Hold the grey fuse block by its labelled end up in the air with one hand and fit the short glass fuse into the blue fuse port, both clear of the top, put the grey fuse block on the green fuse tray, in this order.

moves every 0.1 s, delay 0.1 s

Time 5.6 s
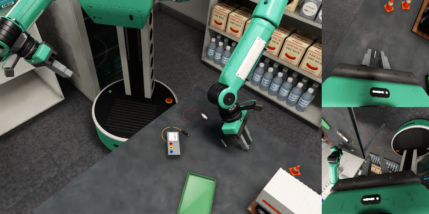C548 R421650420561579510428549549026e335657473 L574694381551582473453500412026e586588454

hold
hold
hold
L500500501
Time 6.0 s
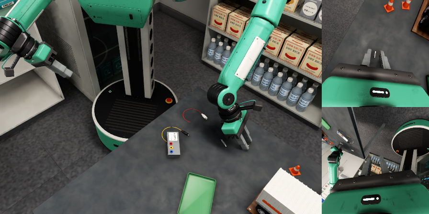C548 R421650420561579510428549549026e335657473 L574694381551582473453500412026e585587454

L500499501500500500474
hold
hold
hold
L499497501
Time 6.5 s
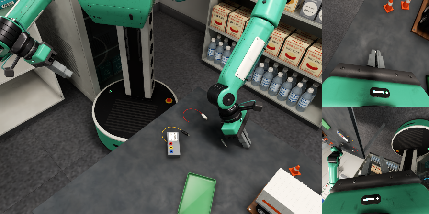C548 R421650420561579510428549549026e335657473 L574694381551582473453500412004e585587454

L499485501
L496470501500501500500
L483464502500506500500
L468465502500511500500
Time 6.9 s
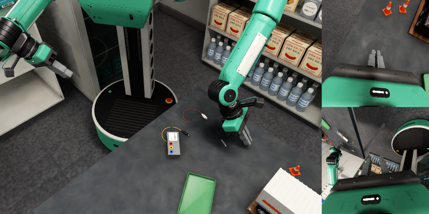C548 R421650420561579510428549549026e335657473 L574688381551582473453500412004e587585456

R499498501499498503500 L455473501500515499500
R499497500497496507500e499483490 L448480501500518499500
R500495499496494511500e495471487 L445485501500519500500
R499494500496493513500e495463485 L446485502500519501500
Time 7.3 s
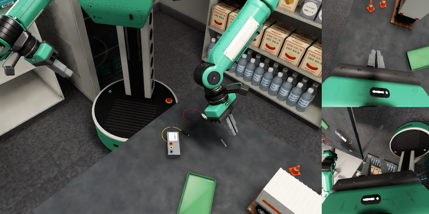C548 R421650420556582510424547545026e335654471 L556677380544581463435501424004e584578457

R499492500495492514500e497462485 L445484502500520500500
R499493500495492514500e500463486 L445485503500520500500
R499493499495492513500e500462488 L445485502500519500500
R499493499495492513500e503462488 L445485502500519501500
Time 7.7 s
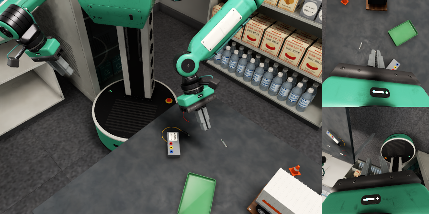C548 R421647420537592509411533533026e334638465 L533671380532582452416501446004e577572452

R498493499495492514500e506462488 L445485503500519501500
R499492499495492514500e507460489 L445484504500519500500
R499491499495492514500e509461490 L444484503500519500500
R499492499496493513500e509465492 L444485503500519501500e481498488
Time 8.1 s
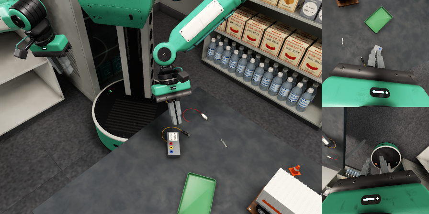C548 R421645418517598505403516520026e336621460 L509664381517582445404501472004e567566448

R499494499496494510500e508472495 L445485503500519501500e486505487
R500496500497496507500e506480497 L449486504500519500500e482503488
Re504489498 L457487503500516500500
R499498501 L468491503500511501500
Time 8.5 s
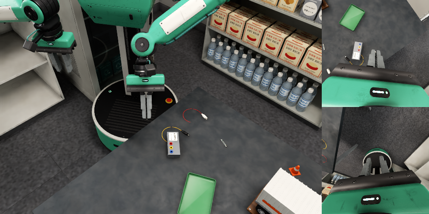C548 R421642418501600500401501510026e339609458 L486658381501582443400501500004e559565443

R499499501500500500500 L483495502500506501500
hold
L500498501
hold
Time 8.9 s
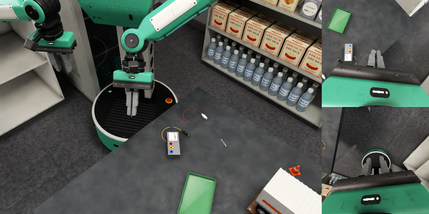C548 R421642418500600500400500510026e339608458 L477656381494582443401500510004e556564442

L500499501
R499503501e501505500 L500503501e498505498
R499509501e501511500 L500510501e498512498
R500517501e501519500 L500517501e498519498
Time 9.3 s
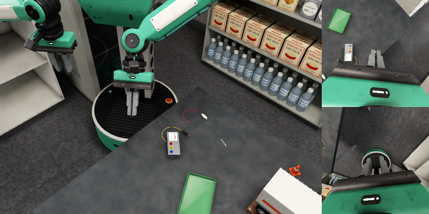C548 R421643418500600500401500510026e339608458 L477656381494582443401500510004e556564442

R500523501e500523500 L500522501e497523497
R500524501e500524500 L500524501e497523496
R499520502e500521500 L499521501e497521497
R500517502e501519500 L499517501e498520499
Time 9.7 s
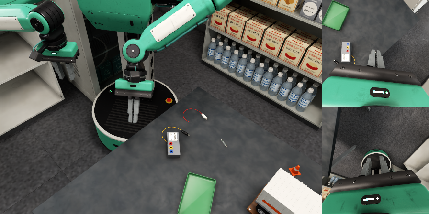C548 R421652417500600500401500510026e339617458 L477666381494582443400500510004e555573441

R500520502e501521500 L500519502e498522499
R500520501e501522499 L500520502e498523499
R499521501e500523500 L500522501e498524498
R499521501e501523500 L500520501e498523498
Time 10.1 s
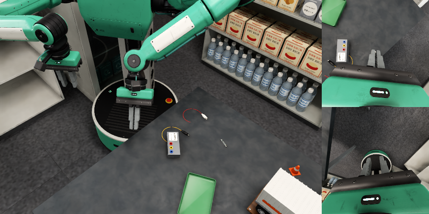C548 R421661418500600500401500510026e339626458 L477675381494582443400500510004e555582441

R500520501e501521500 L500519501e498521498
R500518501e501520499 L499517501e498520498
R500514501e501518499 L500514501e498519499
R499508501e501513499 L500508501e499514501
